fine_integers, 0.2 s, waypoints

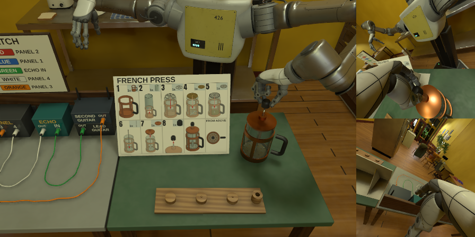R 382 -412 325, 0 0 -100, 100 0 0, 104, tips 9 -10 133, 25 112 135, 7 113 135, -11 113 131. L 493 278 248, 0 0 -100, 49 87 0, 19, tips 16 -34 133, 25 -68 135, 6 -70 135, -11 -47 60. Base. Camera 1242 217 803, -71 -23 -67, -30 95 -2
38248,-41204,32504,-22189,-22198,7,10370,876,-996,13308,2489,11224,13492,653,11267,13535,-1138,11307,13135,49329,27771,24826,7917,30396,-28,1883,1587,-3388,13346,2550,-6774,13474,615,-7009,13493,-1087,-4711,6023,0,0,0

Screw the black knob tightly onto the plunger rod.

38244,-41168,32511,-22178,-22193,-3,10370,876,-993,13308,2491,11221,13493,655,11266,13535,-1140,11305,13136,49637,27616,24855,7900,30358,-9,425,1489,-5396,12645,2450,-5872,13172,608,-5809,12991,-1087,-4719,6025,2,1,3
